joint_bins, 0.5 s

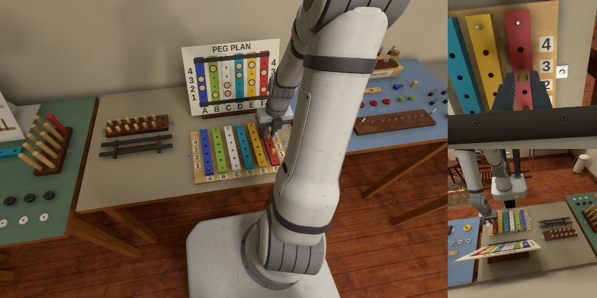R joints 15 24 129 0 27 -15, 447 -104 43, 1 0 -100, -1 -100 0, 20. Torso joints 468. Base. Camera -6 138 675, 55 -9 -83, -16 -99 0

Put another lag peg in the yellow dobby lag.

79 127 115 127 142 178 55 128 128 128 128
